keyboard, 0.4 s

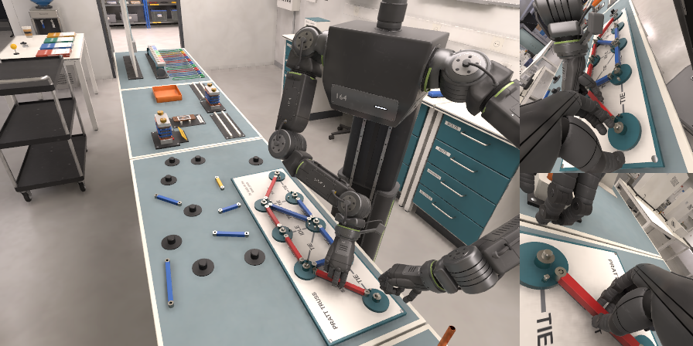R 233 706 563, 1 100 -2, -41 -1 -91, 8, tips 13 30 106, 18 51 106, 3 50 106, -9 34 56, -18 33 50. L 345 658 489, 0 100 0, 75 1 -66, 30, tips 13 -18 104, 20 -61 106, 5 -61 106, -8 -34 56, -18 -33 50. Base. Camera 737, 2 55 83, 100 -3 0

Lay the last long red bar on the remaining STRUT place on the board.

R> r9 z10 thumb 0 -9 1 index 0 8 0 middle 0 9 1
